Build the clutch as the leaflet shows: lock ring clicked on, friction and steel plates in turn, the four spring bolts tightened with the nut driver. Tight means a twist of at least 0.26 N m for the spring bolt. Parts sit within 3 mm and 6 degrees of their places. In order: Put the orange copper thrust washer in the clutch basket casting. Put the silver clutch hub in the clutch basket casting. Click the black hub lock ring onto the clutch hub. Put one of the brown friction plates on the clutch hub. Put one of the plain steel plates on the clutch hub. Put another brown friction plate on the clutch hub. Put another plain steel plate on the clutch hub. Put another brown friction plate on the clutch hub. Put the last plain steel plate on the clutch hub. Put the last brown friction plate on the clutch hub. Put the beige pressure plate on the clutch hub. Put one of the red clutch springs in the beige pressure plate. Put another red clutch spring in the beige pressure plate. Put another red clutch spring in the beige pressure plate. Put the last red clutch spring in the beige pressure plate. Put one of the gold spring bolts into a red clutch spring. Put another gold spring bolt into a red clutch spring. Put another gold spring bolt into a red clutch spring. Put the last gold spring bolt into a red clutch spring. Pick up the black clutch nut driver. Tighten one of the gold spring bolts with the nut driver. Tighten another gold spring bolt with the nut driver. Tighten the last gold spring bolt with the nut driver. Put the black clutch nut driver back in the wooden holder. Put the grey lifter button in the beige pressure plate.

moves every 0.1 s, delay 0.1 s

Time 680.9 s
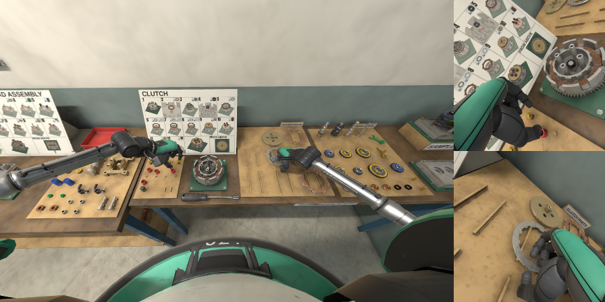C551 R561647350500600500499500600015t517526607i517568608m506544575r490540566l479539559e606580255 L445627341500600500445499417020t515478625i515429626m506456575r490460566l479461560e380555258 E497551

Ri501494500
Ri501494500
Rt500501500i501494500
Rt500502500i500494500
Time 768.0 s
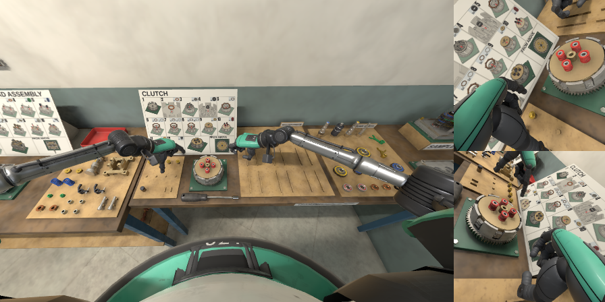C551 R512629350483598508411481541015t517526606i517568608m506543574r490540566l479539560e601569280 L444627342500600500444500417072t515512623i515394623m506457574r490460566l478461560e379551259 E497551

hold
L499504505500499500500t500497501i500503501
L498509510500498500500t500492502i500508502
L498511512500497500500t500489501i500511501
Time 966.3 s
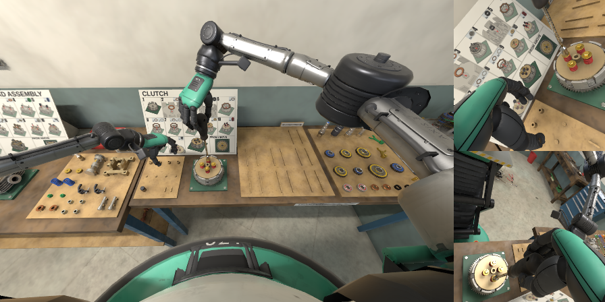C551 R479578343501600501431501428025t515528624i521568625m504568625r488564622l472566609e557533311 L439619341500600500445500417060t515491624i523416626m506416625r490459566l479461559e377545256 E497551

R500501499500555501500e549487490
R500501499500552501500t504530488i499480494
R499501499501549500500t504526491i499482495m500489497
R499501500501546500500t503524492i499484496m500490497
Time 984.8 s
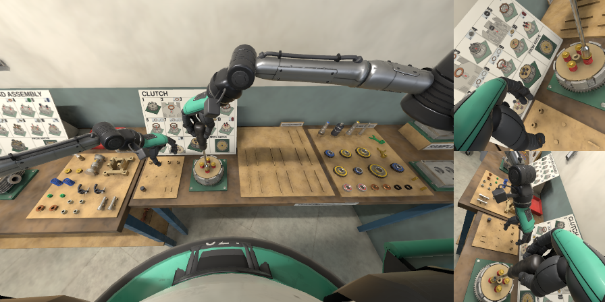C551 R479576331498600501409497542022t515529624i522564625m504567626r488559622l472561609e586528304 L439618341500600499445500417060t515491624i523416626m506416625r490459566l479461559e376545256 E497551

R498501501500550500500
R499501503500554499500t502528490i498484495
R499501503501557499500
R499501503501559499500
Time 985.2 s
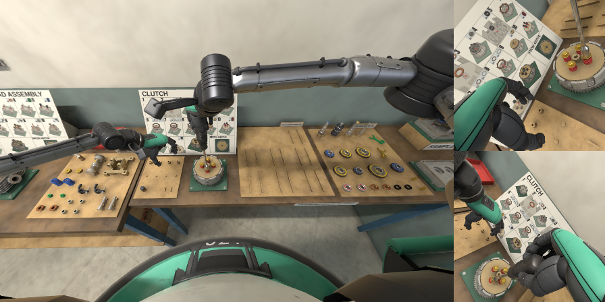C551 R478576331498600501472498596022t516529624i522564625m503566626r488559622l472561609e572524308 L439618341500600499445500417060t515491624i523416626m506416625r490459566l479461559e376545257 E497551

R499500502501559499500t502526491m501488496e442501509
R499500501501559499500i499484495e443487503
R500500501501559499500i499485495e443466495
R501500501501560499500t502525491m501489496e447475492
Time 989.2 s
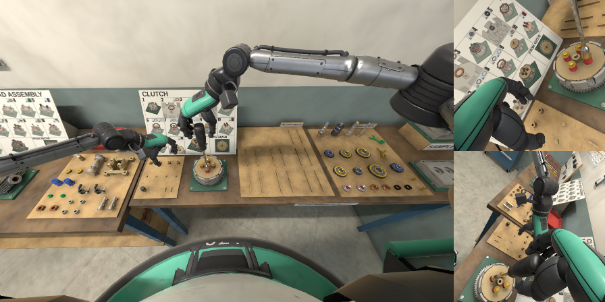C551 R479578331500600500400500492046t515516624i521577626m504577625r488578622l472579609e582528305 L439619341500600500445500417060t515491624i523416626m506416625r490459566l479461559e377545257 E497551

R501500500499441500500
R500499500499440500500t500505500i500495500m500496500r500496500l500496500e446504511
R499499500499439500500t500507499i500496499m500498499r500494500l500495500
R500499500499447500500t500502500i500498500m500499500r500497500l500498500
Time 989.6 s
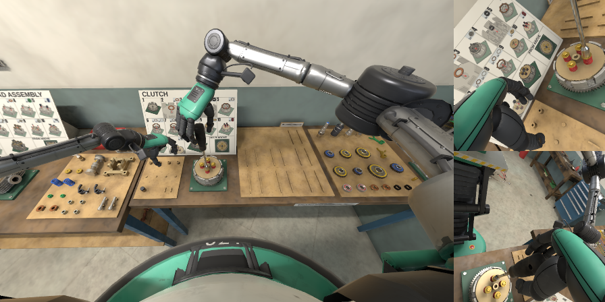C551 R479578331499600501441500419042t515518624i521575626m504575625r488576622l472578609e565537310 L439619341500600499445500417060t515491624i523416626m506416625r490459566l479461559e377545256 E497551

R500499500499469499500t500504500i500495500m500495500r500496500l500496500
Rm500491500r500495500l500495500e487493500
Ri500494500m500495500
Rt500504500i500495500m500495500r500494500l500495500
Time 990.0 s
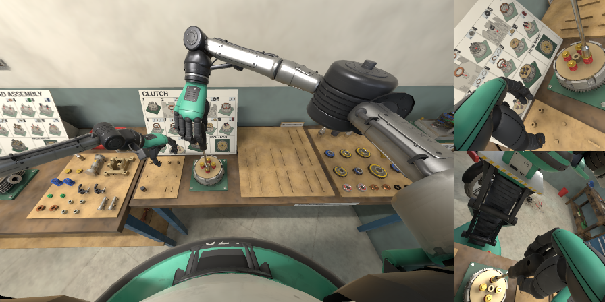C551 R479578331500600500476500403031t515523624i521569626m504569625r488570622l472572609e550535311 L439619341500600499445500417060t515491624i523416626m506416625r490459566l479461559e377545256 E497551

Rt500505499i500497499m500499500r500494500l500494500
Rt501519495i500491497m500495498
Rt503531489i500485495m500492497
R500500499500507500500t504534487i500482494m500490496
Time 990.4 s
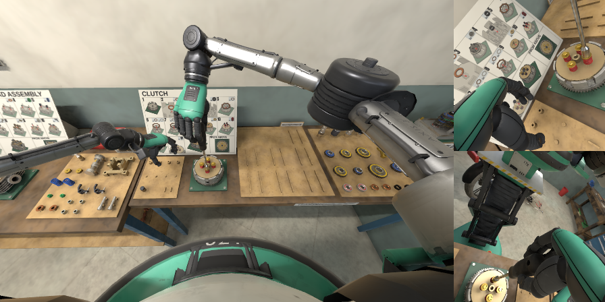C551 R479578331500600500475500403027t515526624i521567625m504568625r488564622l472566609e550534310 L439618341500600499445500417060t515491624i523416626m506416625r490459566l479461559e377545256 E497551

R500500499501529500500i499481494m501488496r500499500l500498500
R501500499501550500500t503532487i499480493m501487495r500498500
R501500499500559500500m501487496e558502493
R501501499500560500500t503530489i499481494
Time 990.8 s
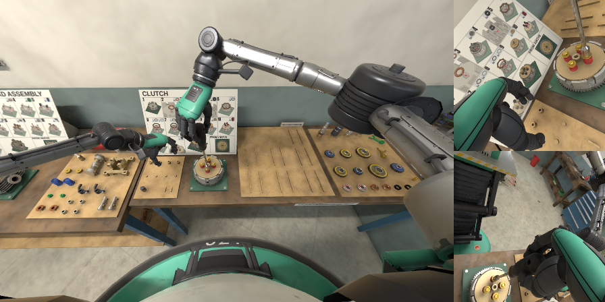C551 R479578331501600501432501426025t515528624i522567625m504568625r488562622l472564609e561536310 L439619341500600499445500417060t515491624i523416626m506416625r490459566l479461559e377545256 E497551

R499501500500557500500t503527490i498483495m500488496
R498501500501554501500t503524492i498485496m500489497e536483489
R498501500501550500500t502521493i499487496m500491497
R499501500501547500500t502519494i500489497
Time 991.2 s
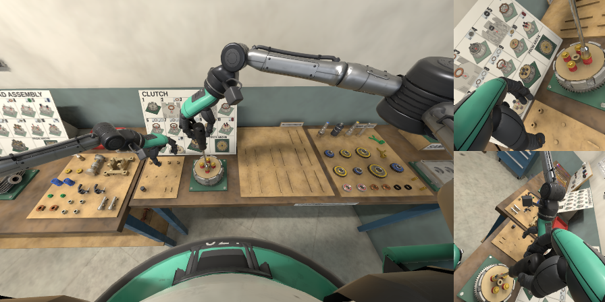C551 R478578331501600500400501499026t515527624i521567625m504568625r488561622l472564609e580532306 L439619341500600499445500417060t515491624i523416626m506416625r490459566l479461559e377545257 E497551

R500501500501546500500t501515496i500490498m501492498e506485497 Le500499500
R500501500501546500500
R499501500501547500500t501517495i499489497
R499502501501550499500t502519495i499490497
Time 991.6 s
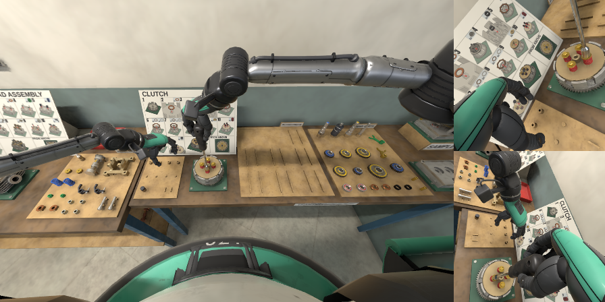C551 R478578331500600500421500561026t515526624i521566625m504568625r488561622l472564609e583525305 L439619341500600500445500417060t515491624i523416626m506416625r490459566l479461559e376545257 E497551

R499501501501556499500
R499501501501560499500t502522494i499489497m500492497e451492512
R499501502501561499500t502523493i499488497
R499500502501561498500e441499506
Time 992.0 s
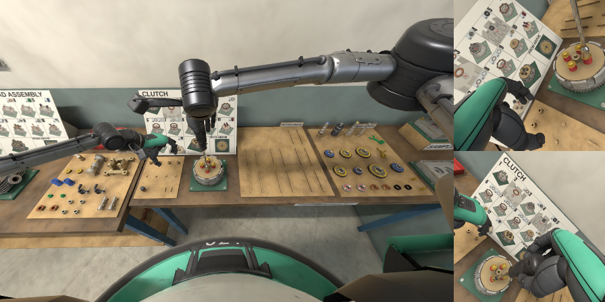C551 R478578331498600500502500600026t515526624i521566625m504568625r488561622l472564609e564522310 L439619341500600499445500417060t515491624i523416626m506416625r490459566l479461559e377545257 E497551

R500500500500560498500e442488500 Le500500500
R501500500500560498500e444477494
R501499501501561498500t502521493
R501500500501561499500e457503493
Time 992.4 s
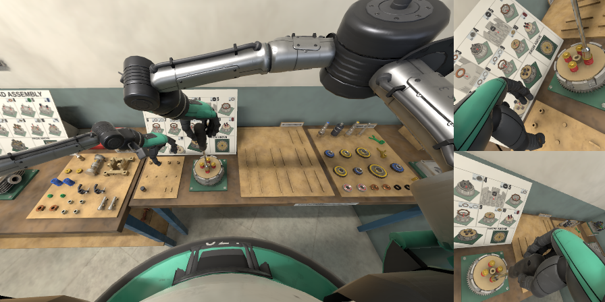C551 R478579332499600500579500562026t515526624i521566626m504568625r488561622l472564609e542518309 L439619341500600500445500417060t515491624i523416626m506416625r490459566l479461559e377545257 E497551

R501499499500560499500t502520494i500489496e463498490
R501499500500545499500e473491490
R500498500500521500500
R500498500t502521494i499488497m501491497
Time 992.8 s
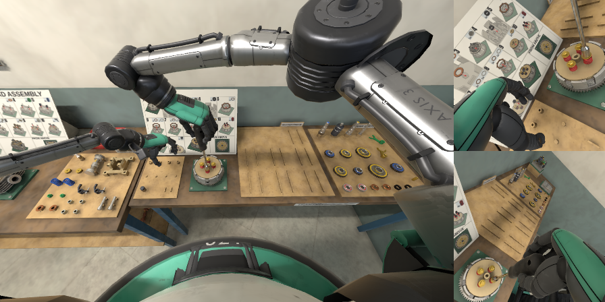C551 R478578331500600500600500503026t515526624i521566625m504568625r488561622l472564609e531516305 L439619341500600499445500417060t515491624i523416626m506416625r490459566l479461559e377545256 E497551

Rt503524492i499486496m501490496
Rt503525492
Rt503524492
hold
hold
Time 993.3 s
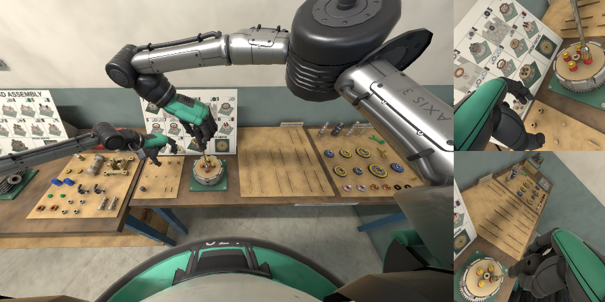C551 R478578332500600500600500504026t515526624i521566625m504568625r488561622l472564609e531516305 L439618341500600499445500417060t515491624i523416626m506416625r490459566l479461559e376545256 E497551

Rt502523493i499487496
hold
Rt502521493
Rt502520494i499488497m500491497
Rt501514497i499492498m500494498
Rt500504499i500498499m500498499
Rt500499500i500501500m500501500r500501500l500501500
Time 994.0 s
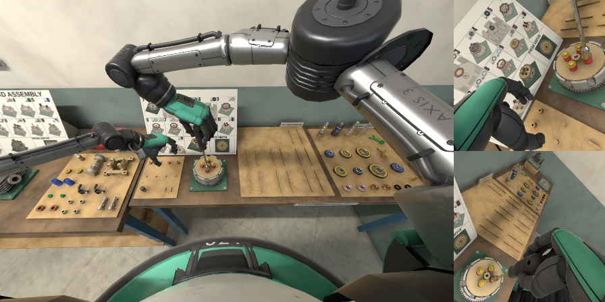C551 R478578332500600500600500504027t515525624i521567625m504568625r488561622l472564609e531516305 L439619341500600499445500417060t515491624i523416626m506416625r490459566l479461559e377545256 E497551

Rt500499500m500502500r500502500l500502500
Rt500499500i500502500m500502500r500503500l500503500
Rt500498500i500502500m500502500r500503500l500503500
Rt500497500i500504500m500503500r500504500l500504500
Ri500503500r500504500l500504500
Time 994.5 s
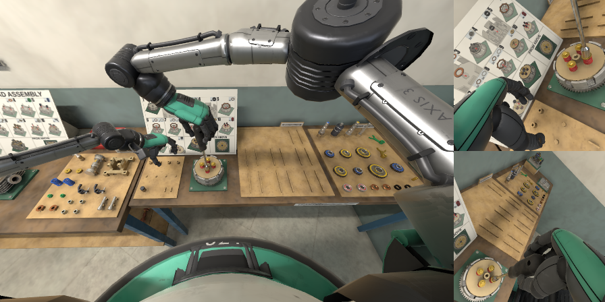C551 R478578332500600500600500504032t515523624i521569625m504571626r488565622l472567609e531516305 L439619341500600499445500417060t515491624i523416626m506416625r490459566l479461559e377545256 E497551

Rm500501500r500507500l500507500
hold
R500500500500495500500t500497500i500503500m500502500r500507500l500507500
R500500500499473500500t500495500i500505500m500505500r500507500l500507500e513503505
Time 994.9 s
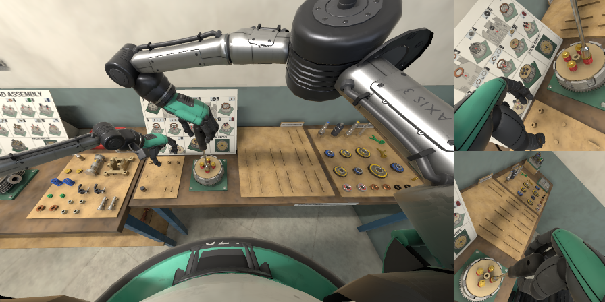C551 R478578332500600500600500504036t515521624i521572625m504573626r488571622l472573609e531516305 L439619341500600499445500417060t515491624i523416626m506416625r490459566l479461559e377545256 E497551

R501500501499452500500i500505500e528504509
R501499500500442500500e534489506
R500499500500440501500e537473500
R501501499500440500500
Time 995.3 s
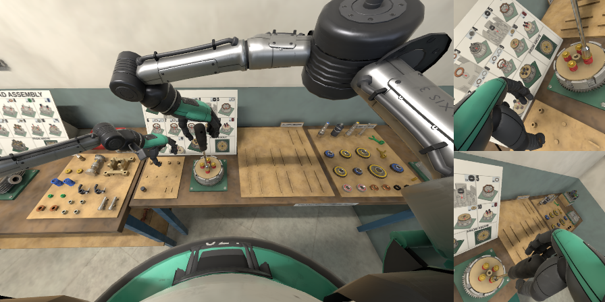C551 R478578332500600500574500567046t515517624i521577625m504577626r488578622l472580609e544512307 L439619341500600500445500417060t515491624i523416626m506416625r490459566l479461559e377545256 E497551

R500500499499440500500
R500500499499440500500
R500500500499440501500
R501500499499440501500e554509493
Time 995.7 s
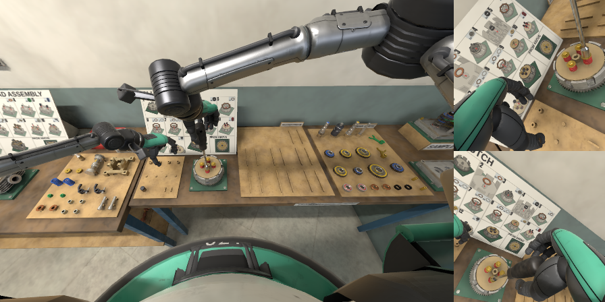C551 R478578332501600500505500600046t515516624i521577625m504578626r488578622l472580609e560509307 L439618341500600500445500417060t515491624i523416626m506416625r490459566l479461559e377545257 E497551

R501500499499442501500
R501500500499448501500
R500500501499454502500e524512494
R500500500499457502500
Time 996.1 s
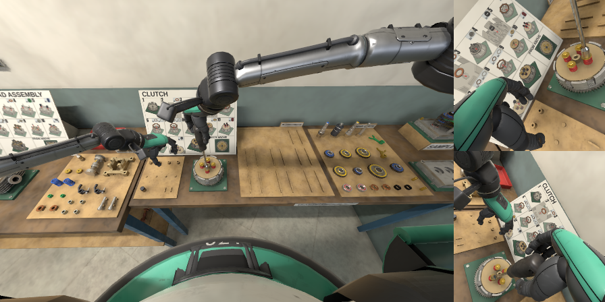C551 R478578331501600500424501565046t515516624i521577625m504578626r488578622l472580609e581515304 L439619341500600500445500417060t515491624i523416626m506416625r490459566l479461559e376545257 E497551

R500500501499458501500
R500499501498459501500e501533505
R501499500498456500500e492551508
R502500499498450500500e480552509
